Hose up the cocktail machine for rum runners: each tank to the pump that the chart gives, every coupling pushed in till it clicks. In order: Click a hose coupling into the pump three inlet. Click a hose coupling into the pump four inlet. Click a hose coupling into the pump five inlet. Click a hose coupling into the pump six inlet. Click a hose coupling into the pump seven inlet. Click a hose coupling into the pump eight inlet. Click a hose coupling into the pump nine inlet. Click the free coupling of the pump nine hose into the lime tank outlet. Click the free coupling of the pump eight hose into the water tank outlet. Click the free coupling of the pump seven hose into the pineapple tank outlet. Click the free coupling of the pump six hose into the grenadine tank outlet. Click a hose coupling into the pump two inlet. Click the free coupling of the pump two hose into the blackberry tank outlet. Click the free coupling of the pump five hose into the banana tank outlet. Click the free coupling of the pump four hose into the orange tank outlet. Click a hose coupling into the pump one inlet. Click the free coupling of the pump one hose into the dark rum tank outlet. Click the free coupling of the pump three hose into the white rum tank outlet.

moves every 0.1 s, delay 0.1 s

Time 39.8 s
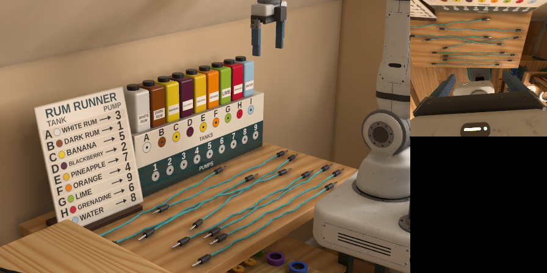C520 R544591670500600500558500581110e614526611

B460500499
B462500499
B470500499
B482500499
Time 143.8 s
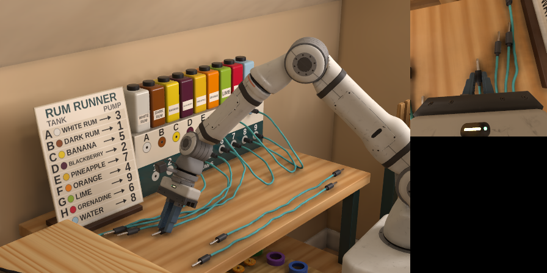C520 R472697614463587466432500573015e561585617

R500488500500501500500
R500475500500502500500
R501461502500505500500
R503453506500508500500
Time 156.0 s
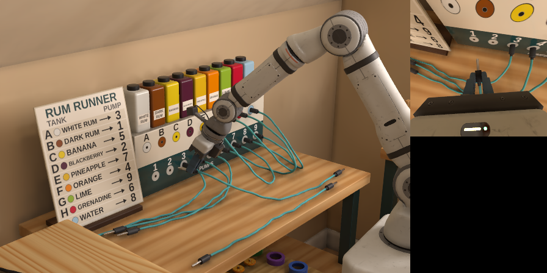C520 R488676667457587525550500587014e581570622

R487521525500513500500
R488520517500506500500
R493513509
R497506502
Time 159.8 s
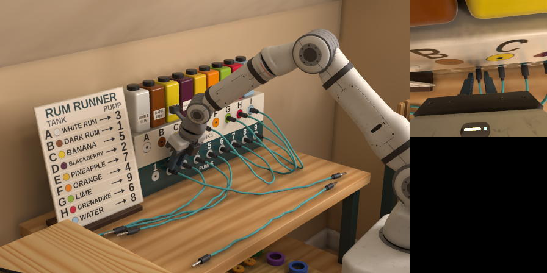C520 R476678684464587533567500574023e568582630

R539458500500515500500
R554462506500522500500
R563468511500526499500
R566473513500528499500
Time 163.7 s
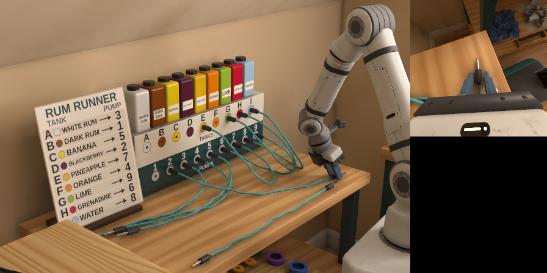C520 R601697704542586528555500416020e603569644

hold
hold
R500493500
R500482500500499500500
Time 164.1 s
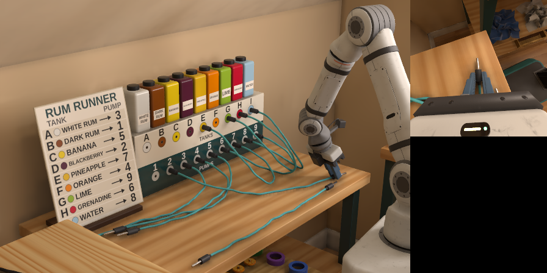C520 R601697704542586528555500416015e603569644

R499468501500495500500
R496456501500489500500
R485451500500482500500
R467453498500475501500
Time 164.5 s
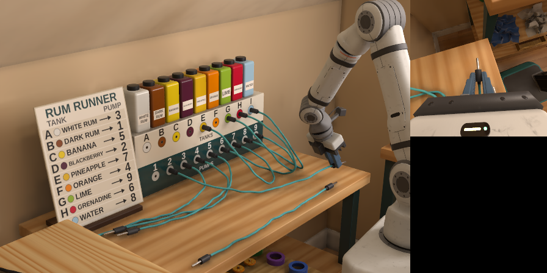C520 R600685704540587531561500421015e609564635

R450461496500470500500
R440472494500468500500
R435480492499468500500
R432482492499468501500
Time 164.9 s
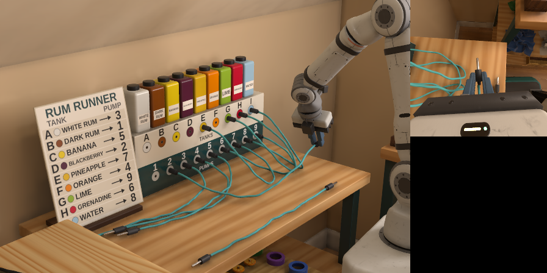C520 R582668702524586544588500452015e613559621

R432482491500468501500
R432482490500468501500
R432482490499468501500
R431482490499467501500
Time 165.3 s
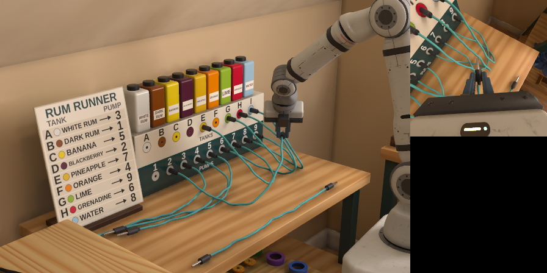C520 R554660698502586550600500496015e610558617

R431483490500467501500
R431485489500467501500
R432491490500468501500
R434499494499470501500
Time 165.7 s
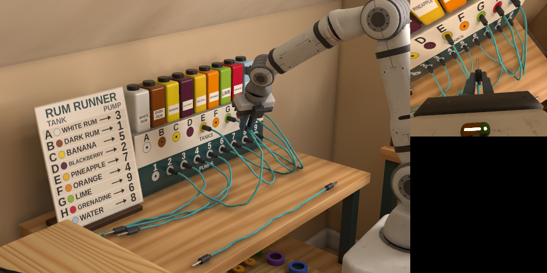C520 R525653693479587545591500542015e604560618

R443509500499475501500
R456517508500482501500
R470519511500490501500
R482517511500496501500
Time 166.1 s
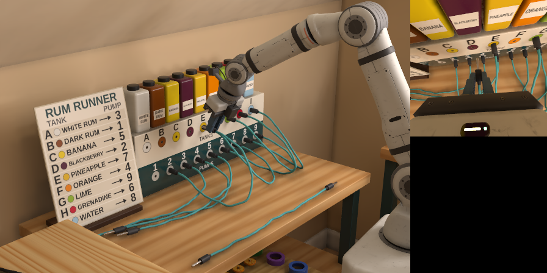C520 R501655692464587535570500572015e593566625

R491511507
R498505503500500500500
R500501501
hold
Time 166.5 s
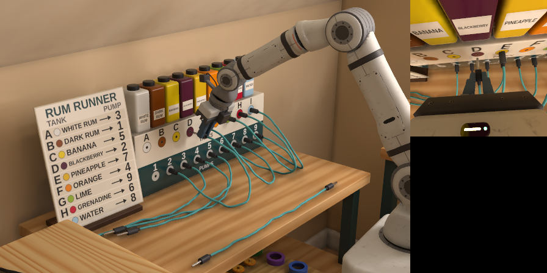C520 R496660695463587533567500574015e588569628

hold
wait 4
R499500502500499500500
R497500504500498501500
R495500506
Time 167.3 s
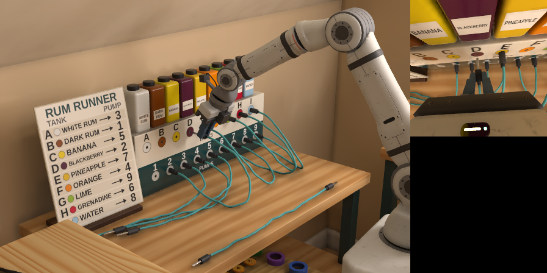C520 R496660695463587533567500575015e587569629

R494500506
R492500507
R491499509
R490500509
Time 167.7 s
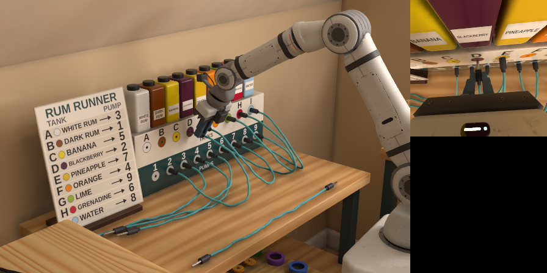C520 R494660698461586533566501575015e585571631

R489500510
R488500511
R488499511
R490500509
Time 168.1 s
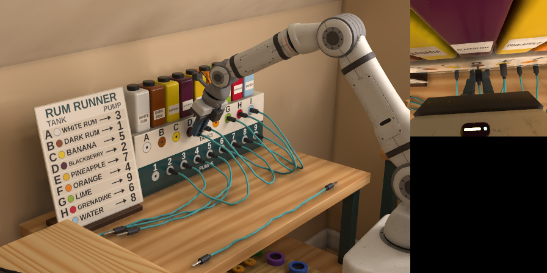C520 R491660701463587532566501575015e582574633

hold
R498499501
R501499499
R502499498
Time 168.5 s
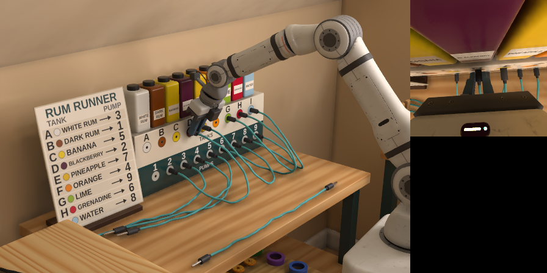C520 R489660702462587532566501575015e581574634

hold
hold
R501499499
hold
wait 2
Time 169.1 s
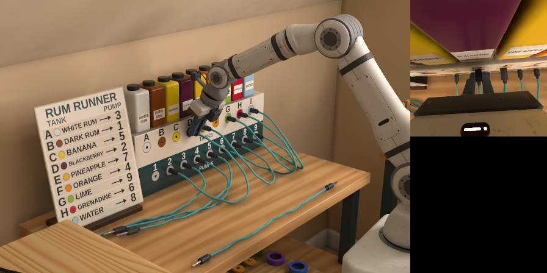C520 R489660702462586533566501575015e582574633

R500499500
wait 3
R500499500500500500510
R500499500500500500508
hold
R501500499
hold
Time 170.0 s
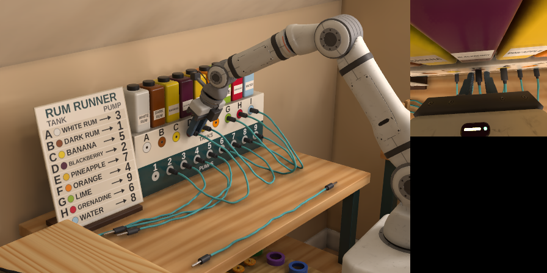C520 R489660702462586533566501575022e582574633

R502493498
R504481495
R504472485501496500500
R500470471500492500500
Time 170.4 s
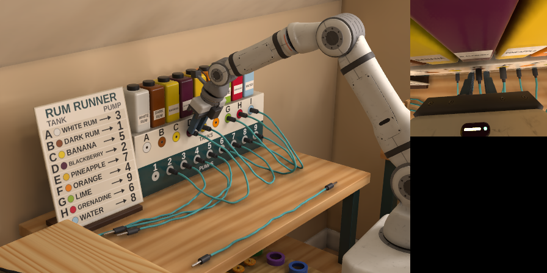C520 R490656701462586533566501575023e584572632

R490483457500485500500
R478501447500479500500
R471516442500475499500
R468521440500474499500
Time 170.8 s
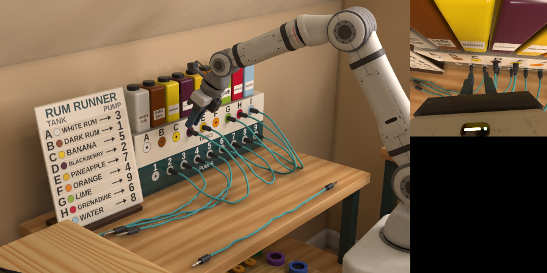C520 R486649684456586525549500587023e587568625

R469522440499473500500
R469521440499473500500
R469522441499473500500
R469522440500473500500
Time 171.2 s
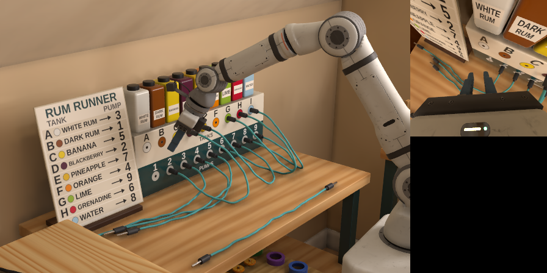C520 R473658659451587507513500599023e580571621

R470522440500474500500
R470522440499474500500
R471524442499474500500
R473526446499475500500
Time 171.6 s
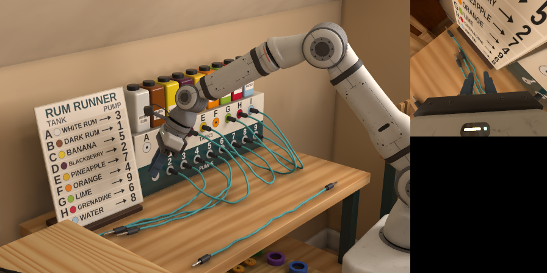C520 R461667634452587488475500597023e569577617

R478528456499479501500
R485530469500485501500
R492528483500491500500
R497522492
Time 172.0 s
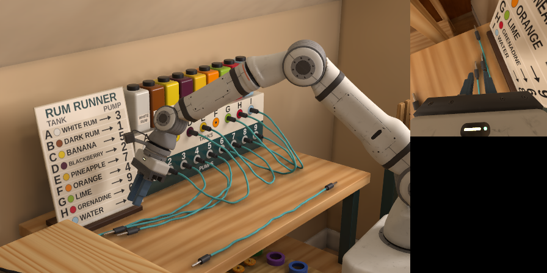C520 R452679615458587474447500585023e558587614

R499513498
hold
hold
hold
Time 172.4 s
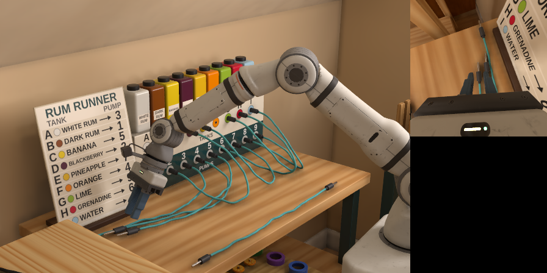C520 R451685613459587473445500583023e555590614

hold
R500507500
R500515499
R500521499
R500521499499500501500
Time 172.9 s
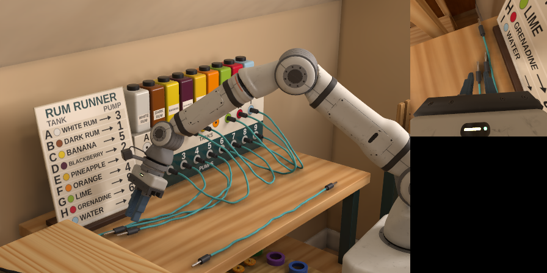C520 R451689613459587473445500583023e554592614

R500519500
R500514500
R500506500
R501502500
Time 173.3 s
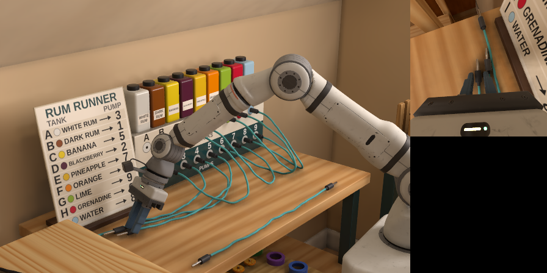C520 R450696613458586472445500583023e551595615

hold
hold
R500499500500500500477
hold
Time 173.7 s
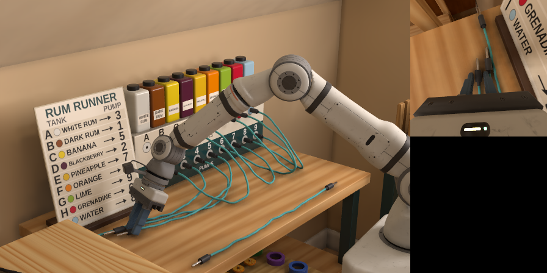C520 R451697613458586472445500583023e551595615

hold
hold
hold
hold
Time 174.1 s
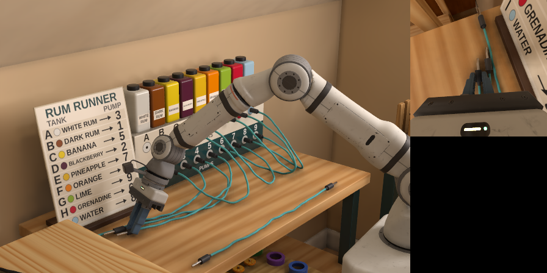C520 R451697613458586472445500583015e551595615

R500498500
R500489500500501500500
R500476500501503500500
R500462501501507500500
R502454506500512500500
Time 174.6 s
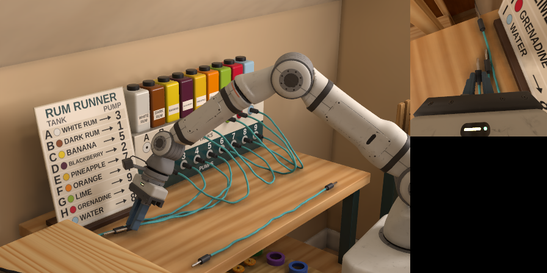C520 R451692613458586473446500584015e553593614

R510451519500518500500
R520454532500524500500
R529462543500527500500
R533471549500527499500
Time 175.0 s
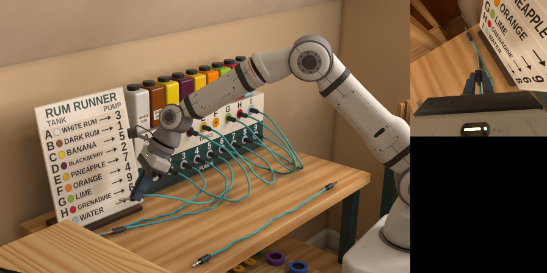C520 R455673620452586484469500595015e564581613

R535477553501527499500
R536478553501528499500
R537477553501528500500
R537477553501527500500
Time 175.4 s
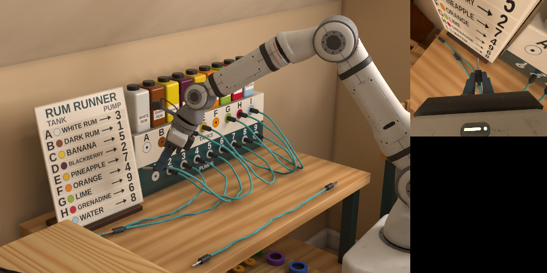C520 R469662642450586504508500600015e578571615

R537478553500527499500
R536479553500527499500
R530486555501526499500
R522496553501524499500
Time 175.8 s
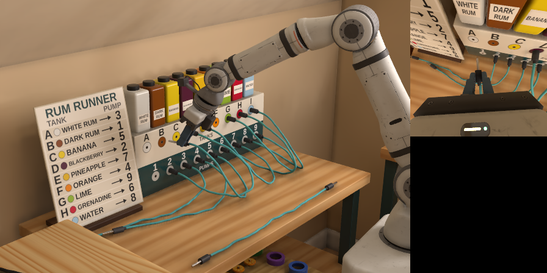C520 R484652664455586523546500589015e589565617

R507511542500516499500
R495522528500509500500
R491522516
R493516508501501500500
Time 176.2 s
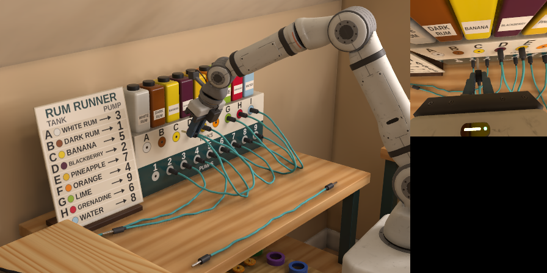C520 R488655681463587533566500575015e586568623

R497507504
R499503501
hold
hold
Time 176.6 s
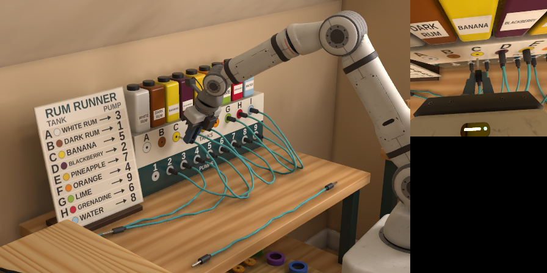C520 R486659684463586534567500574015e583570625

hold
R500500500
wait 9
R499501502499499499500
R497502505
R494501507
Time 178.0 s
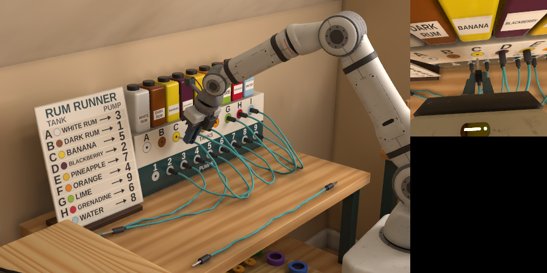C520 R486660685463587533566500575015e582571625

R492500508
R491500508
R490500509
R490500509
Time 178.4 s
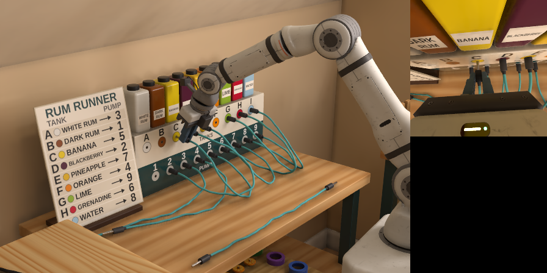C520 R483660687463587533566500575015e580573627

R488500511
R489500510
R488500511
R491500509
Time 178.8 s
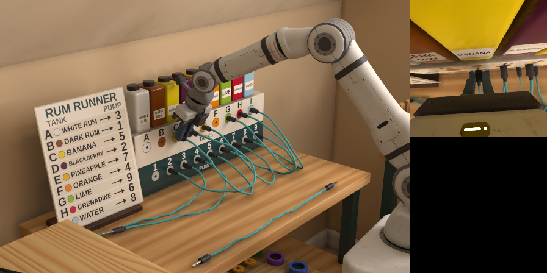C520 R479660690464588532566500575015e576576629

R495500504
R498500502
R501500500
R501500499
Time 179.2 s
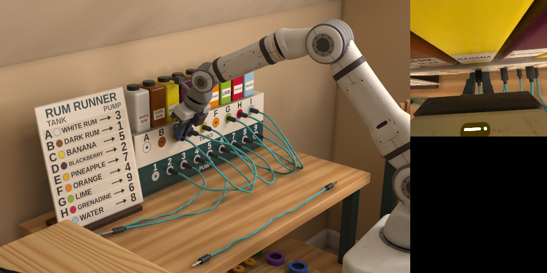C520 R479660691464588532566500575015e576577630

hold
hold
R501499499500500500510
R501499499500500500508
hold
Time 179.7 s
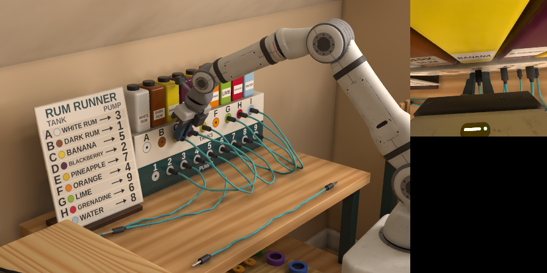C520 R479660691463587533566500575015e576576629

hold
hold
R500500500
R501494499
R504482496
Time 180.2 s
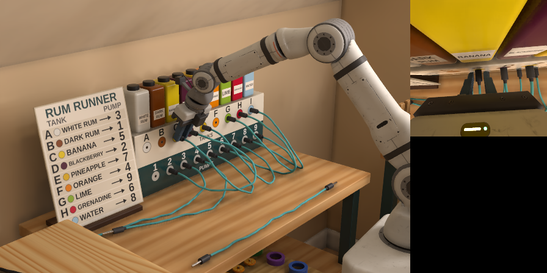C520 R479660690463587533566500575023e577576629

R502473486500496500500
R498471471500490500500
R487483457500483500500
R476502447500475500500
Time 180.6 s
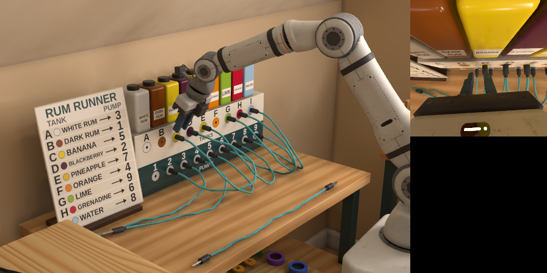C520 R479650682460587529559500581023e581572625

R468519442499470500500
R465525441499469500500
R465526440500469500500
R465525440500469501500
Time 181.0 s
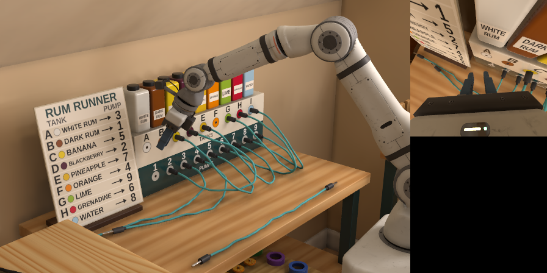C520 R466656658452587511521499598023e577573621

R466525441499468501500
R467525441499468500500
R467527442499469500500
R469529444499470501500
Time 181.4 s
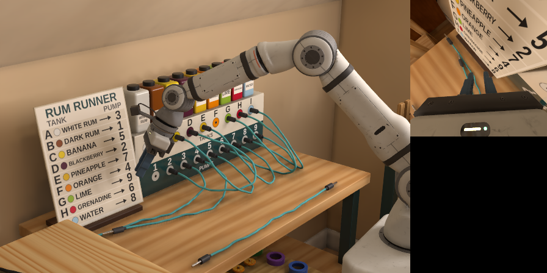C520 R452667633452587488475499597023e565581618

R475531454499474501500
R482532467499481501500
R490530480499489500500
R496524492499495500500
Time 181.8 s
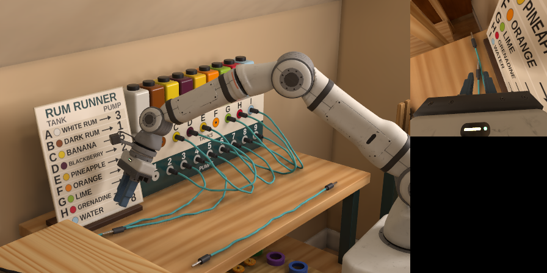C520 R443680615458587473445500584023e553593615

R499515498
hold
hold
R501500500
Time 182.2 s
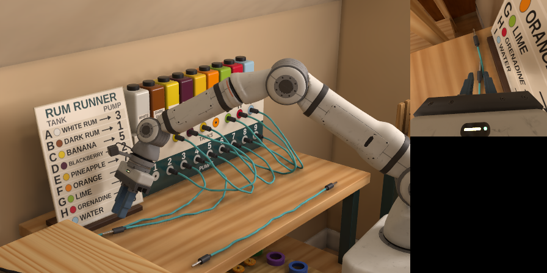C520 R442685614459587471443500582023e549598615

hold
R500500500
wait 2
R499506499501503500500
R498512498501506500500
R498516498500506500500
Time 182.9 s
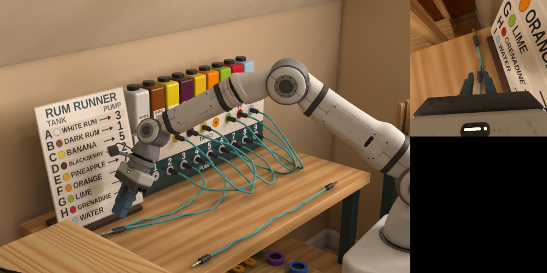C520 R442686614459587472444500583023e549598615

R499516499500505500500
R500514500
R500511499
R502506497
